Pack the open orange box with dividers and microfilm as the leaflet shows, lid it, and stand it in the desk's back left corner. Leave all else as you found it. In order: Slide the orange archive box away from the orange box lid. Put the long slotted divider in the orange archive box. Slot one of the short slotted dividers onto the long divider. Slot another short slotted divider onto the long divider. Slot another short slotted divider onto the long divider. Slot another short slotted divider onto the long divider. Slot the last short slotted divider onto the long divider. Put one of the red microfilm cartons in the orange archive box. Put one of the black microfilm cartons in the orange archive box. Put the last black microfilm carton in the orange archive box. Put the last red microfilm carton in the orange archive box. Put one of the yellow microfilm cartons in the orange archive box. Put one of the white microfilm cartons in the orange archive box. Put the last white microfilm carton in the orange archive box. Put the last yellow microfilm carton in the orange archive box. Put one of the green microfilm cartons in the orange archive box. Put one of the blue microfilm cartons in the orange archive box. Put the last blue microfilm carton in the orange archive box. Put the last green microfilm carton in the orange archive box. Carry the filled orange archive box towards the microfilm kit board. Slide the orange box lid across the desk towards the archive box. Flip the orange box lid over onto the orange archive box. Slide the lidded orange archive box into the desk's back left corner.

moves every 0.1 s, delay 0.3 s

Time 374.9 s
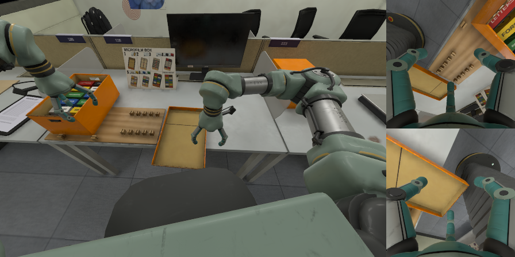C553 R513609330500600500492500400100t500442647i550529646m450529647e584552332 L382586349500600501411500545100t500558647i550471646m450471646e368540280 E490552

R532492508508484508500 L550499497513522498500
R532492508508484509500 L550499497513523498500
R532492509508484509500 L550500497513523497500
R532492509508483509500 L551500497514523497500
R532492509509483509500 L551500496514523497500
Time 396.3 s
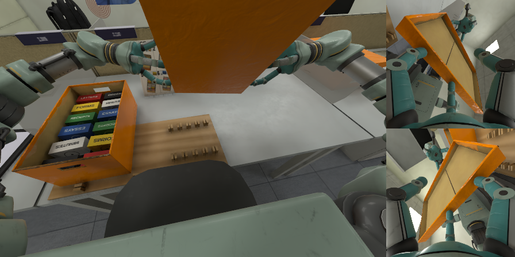C553 R543544351403512481522552417100t500442647i551529647m449527646e626550296 L476544351598511482521448583100t500558647i552471646m450474646e386543301 E490552

R438489484478501500500i493495501m507494502 L460489475479491498500m510506503
R439492484479501499500e484498520 L462492476480492498500m509506503
R440494485480502499500m507495502 L464494478481493498500m509505502
R443496485481502499500m507495501 L466496479482493499500i492504501
R445498485483502498500m507495501 L469497480483494499500e482497469
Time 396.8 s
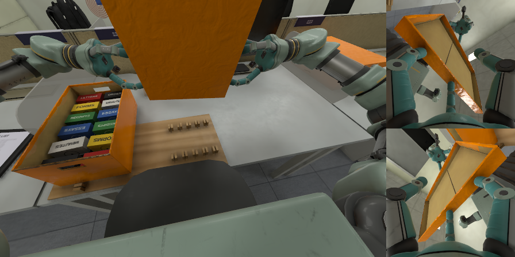C553 R524538347403504476525525406100t500442647i551529646m449527647e622550304 L456538342599503490510476596100t500558647i552470647m451473647e371541285 E490552

R448499485484502498500m507495501 L472499482484494499500i492505501m508505502e484498470
R452500485486503498500m507496501 L476500484485495499500e487497473
R463500488490503498500i492496501 L486500488m508505501
R474500491 L498499492494497500500i492505501m508505501
Rm507496501 L507499496m508504501
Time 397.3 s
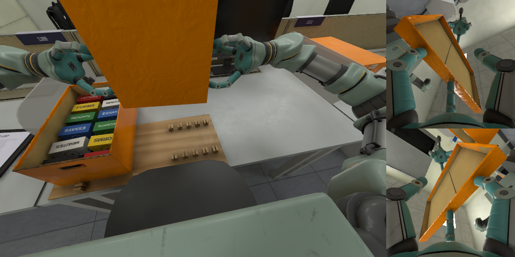C552 R507538343403500475525501403100t500442647i551529646m449527646e616550310 L439538335600499496504498600100t500558647i551470647m451472647e362541271 E490552

Rm508497502 L511499498499498501500i491505501m507504501
R488500496500502500500 Lm507503501
hold
Li491504501
R489499496
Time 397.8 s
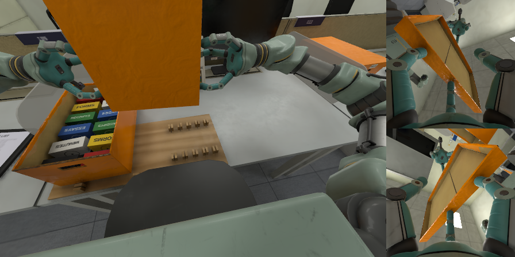C552 R502537341403499475525494403101t500442647i551529646m449529646e614550312 L434538333600498498502506600100t500558647i551471646m450472647e359541265 E490552

R488499496500502499500i492495502 L511499498i491504501
R479500493496502499500 L502500495496497500500
R467501490492503498500m509494501 L490500490492496500500m507503501
R457502486488503498500 L479501486487495500500
R450501483486503497500 L473501483485495499500i491504501m507503500
R447501482484503497500m508493501 L470500482484495499500
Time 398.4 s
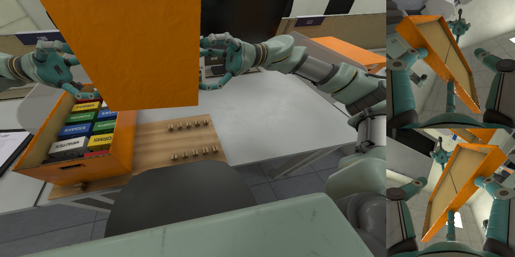C553 R501537341403499475525492404101t500442647i551530646m449530647e614550313 L433538333600498499501507600100t500558647i551471646m450471647e359541265 E490552

R446500481483503496500i491495501 L469499481483495499500
R445500480482503496500i490494501 L467498480482494499500i490504502m507503501
R445498479482503495500i490495501 L467498479481494499500
R444498478481503495500 L466497478481494499500m507502502
R444496478481503494500m509497502 L466496477480494499500
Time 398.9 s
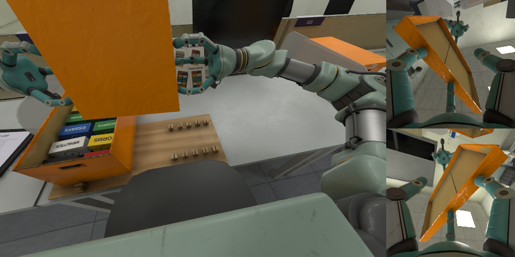C552 R486538336403497476524473407100t500442647i551529646m450528646e607550318 L418538327600497504497527596100t500558647i551471646m450472646e356542255 E490552

R445496477480503494500 L466495477480494499500
R446495476480503494500m510499502 L467494477479494500500i489505502m507502502
R447495476480503493500i491498502m510499501 L469494478479494500500
R449495476480503493500m510499501 L470494478479495500500
R451496477481503492500m510499501 L472495479479495500500
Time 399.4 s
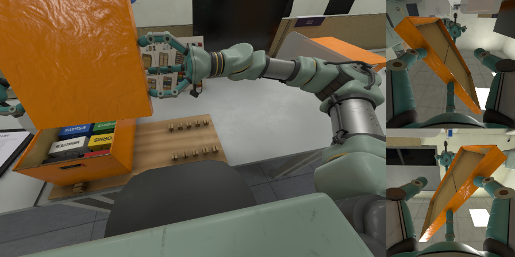C552 R469537330402497478520449416099t500442647i550527646m449527647e596546326 L400537319599496511492551586101t500558647i551470646m450471646e353543243 E490552

R453497477481503492500m509499501 L474495480479495500500
R456498478481503492500i491499502 L477497481479495500500
R458501480480503491500m508499501 L479500483479495501500
R461507482481503491500m508500501 L482506485479496501500i490504501
R464513484481503491500 L485513488479496502500m508501502
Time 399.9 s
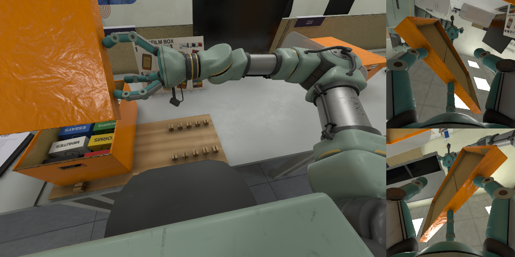C552 R454536323402499480515428432099t500442647i550528647m451528646e584539332 L385536310599498517490572568100t500558647i550471647m449472646e352543235 E490552

R468521485482503491500m506499502 L489521490480496502500
R472527487482503491500m506499502 L492527493480497502500
R476533489482502491500m505499502 L496533495480497502500
R479537491483502490500i493498501 L500537497480498503500
R483541493483502490500 L504540499481498503500i492504502
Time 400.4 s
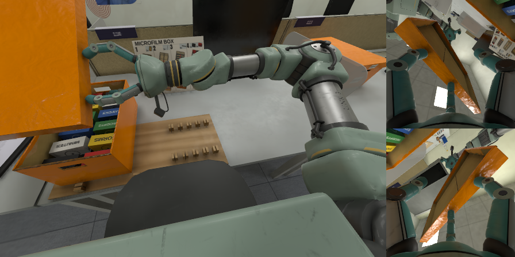C552 R443540319402502481507412453099t500442647i550529647m452529646e573537336 L374540305598501521489588546100t500558647i549471646m448471647e352544231 E490552

R486542493484502490500m505498501e481508503 L507542501482499504500m510501501e500501503
R489542494484502490500i494499501e484513504 L510542502482500504500i493503502
R491541495485502490500i495499502e485516503 L511540502482500504500m510501501e501502505
R491540495485501490500 L512538502482500504500m510501501e500503508
R491536495486501490500i495499502m505498501 L512535503483501504500m510500501e500502509
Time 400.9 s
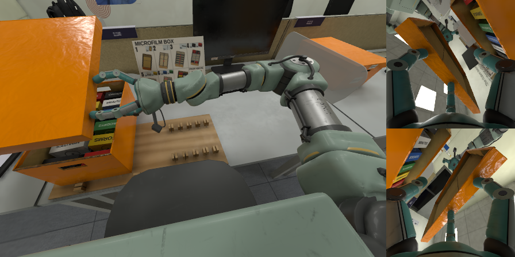C552 R440555318402506482499403474099t500442647i548528646m450529647e568546337 L370555303597505522489597523100t500558647i549472646m449471647e352547231 E490552

R491530495488501491500 L512530503485501504500i493502502e500502509
R501493499503500501500i495500502m504499501 L502492499503500500500
Li492501501m510499501
Ri495501502 Lm509498501
Ri498500501m501501501 Li495500500m503499500
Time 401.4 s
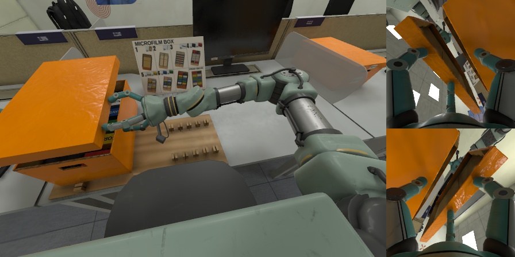C552 R440569318403511480490401493098t500442647i549528646m451528646e568554337 L370569303597510521489599502099t500558647i551473647m450473647e352548234 E490552

Ri501500500m498501500 Li499499501m496499500
Ri503501500m496501500 Li502498500m492500499
Ri504501499m496501499 L502498499i504497500m492500499
R500498498i504501499 Li505497500
Ri505501499 Li506496500
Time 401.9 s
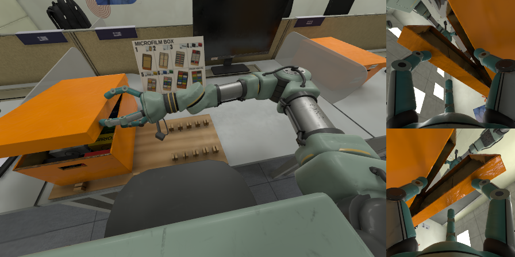C552 R440564318402509481494401486094t500442647i545528648m453528648e568553337 L370564303597508521490599510091t500558647i543474647m457471647e352547233 E490552

Li506496500
Ri505502500 Li506497499m499500500
R498498497i504502500 L504498499i505498499
R497498497 L506499500i505498499
R497500498 L506500500
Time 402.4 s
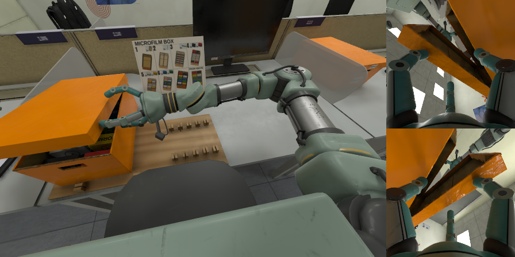C552 R440564318402509481494401486099t500442647i549528647m450529647e568552337 L370563303597508521490599510098t500558647i548471647m451471647e352547233 E490552

R497502498501501500500i502502500 L505502500501499501500
R497505498502501500500 L505505500502498501500
R498507498503501500500 L504507499502497501500i502499501
R498508498503501500500 L504509499503496501500
R498510498504501500500i500501501 L503511499503496502500i501500502
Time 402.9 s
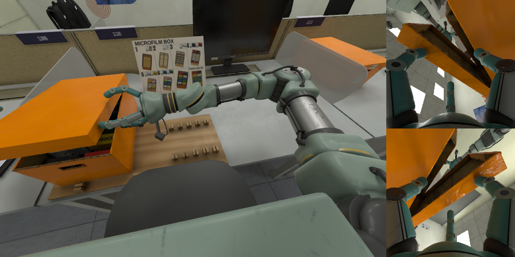C552 R440564318402509480494401485101t500442647i552529646m450529647e568552337 L370564303597508521490599511101t500558647i551470646m450471647e352547232 E490552

R498512498504502501500i499501501 L503512500504496502500
R498513499505502501500 L503514500504495502500i500501502
R498515499505502501500 L503515500504495502500i499501502
R498515500505502500500i498500502 L503516499504495502500i497501501
R498516499505502500500i497500502 L502516499504495502500i497501501
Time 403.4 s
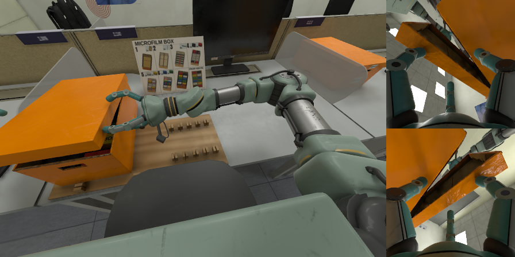C552 R440568318402508480495402481101t500442647i552530646m450529647e568556337 L370568303597507524489598514102t500558647i553470646m450471647e352548231 E490552

R498516499506502500500 L502516499504494503500i497501501
R498516498506502500500i496500501 L503516500504495503500i497501501
R498516498506502500500i497499501 L503516500504495503500
R498515499505502500500i497499501 L504516500504497502500
R497515499505502500500 L504516501504497502500
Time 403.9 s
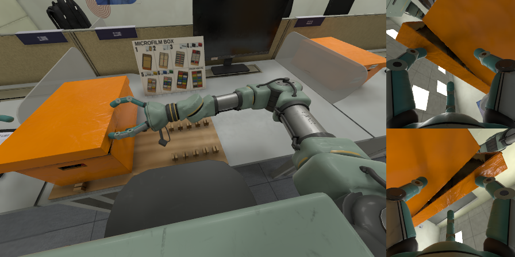C552 R440574318402508480497403475101t500442647i552530647m450529647e568562336 L369574303595507529487597519100t500558647i551471647m450471647e352550230 E490552

R497514499505502501500 L504514501504498502500
R497513498505502501500 L504513501
R498511498 L504511501503498502500
R498509498504502500500i499499501 L504510501i501498501
R498508498 L504508501503498501500
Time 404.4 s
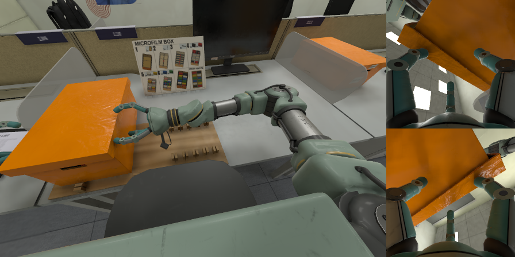C552 R440580318402508481498405469100t500442647i550529647m450529647e568567335 L369581303595507532485596524099t500558647i549472647m450471647e352551230 E490552

R498506499 L505506501502499501500i502498501
R498504499502502500500i500500501
Li503500501
Ri501500501 L504501500
Li504502501
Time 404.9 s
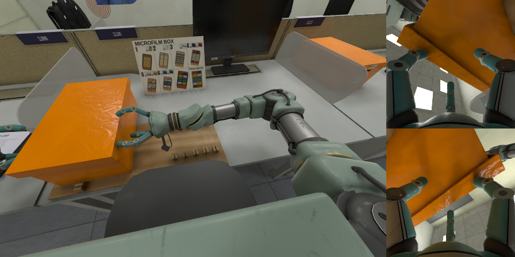C552 R440584318402508481499406465099t500442647i549529647m450529647e568570334 L369584303594507532484595527099t500558647i548469647m450471647e352552232 E490552

R497499498i502499501 Li505503501
R497499498i502498501
hold
Ri502498501 Li506504501
R498499498i503498501 L503500500i506505500
R501498499 L499499499i507505500
R505498500i503498500 L495498497i507505500
R510497500i503498500 L493497491
R514497502 L492496483i501500500
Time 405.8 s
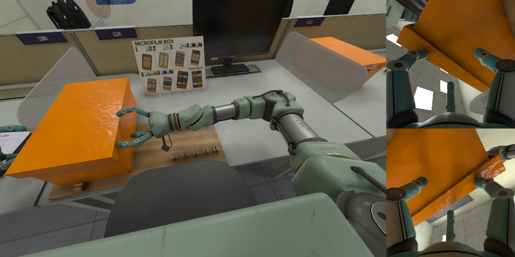C552 R440584318402508481499406465099t500442647i549530647m450529647e568571334 L369585303595507532484595527100t500558647i549470647m450471647e352552232 E490552

R519496502i499501500 L495494475i497498500
R522496503 L498493467i496497500
R526495504 L502490455498498500500
R530492505 L506489444495497500500i498499500
R535488506 L510491434489494499500
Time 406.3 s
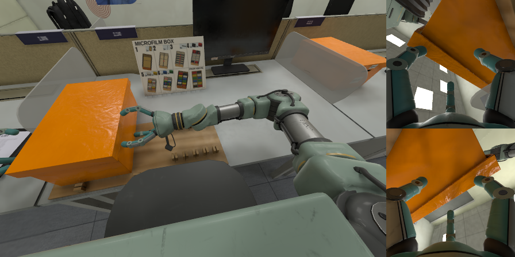C552 R444584319402509483498407464100t500442647i551528647m450529647e572570333 L366584298594508533483595527101t500558647i553473647m450471647e352552229 E490552

R539483506 L514494428484492499500e520494419
R542481507 L515497428480490499500e525493418
R542479507 L515497433480490499500e528494425
R537481506 L513498444483491499500e527491443
R530484505 L511498457487494499500
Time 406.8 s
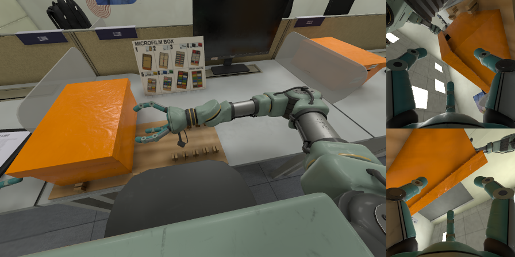C552 R456580321402509483498407464100t500442647i551529647m450529647e583566331 L368582276592511538482597515100t500558647i551471647m450471647e355549206 E490552

R520490503 L507499473492496499500
hold
hold
hold
hold
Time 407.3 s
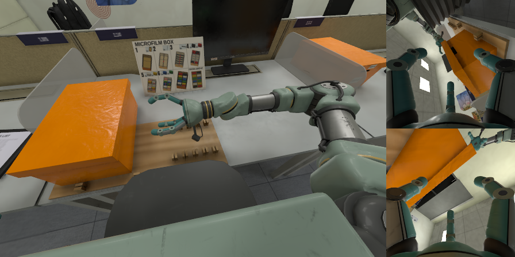C552 R468575324402509483498407464100t500442647i551529647m450529647e595558327 L372582258588518544483598494100t500558647i551471647m450471647e364546184 E490552

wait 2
R502499500 L502498499
R503499501 L503499500
R504499501
hold
L502498499
hold
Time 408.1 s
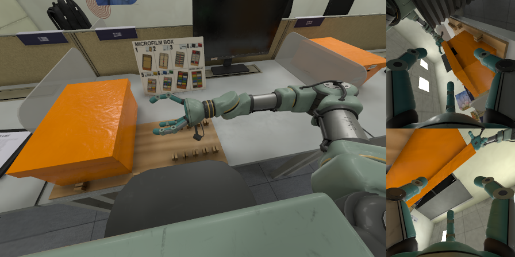C552 R469575324402509483498407464100t500442647i551529647m450529647e596558326 L373582258588518544484598493100t500558647i551471647m450471647e365546182 E490552

hold
hold
B500498500
B498491501
B495480501
B492467502
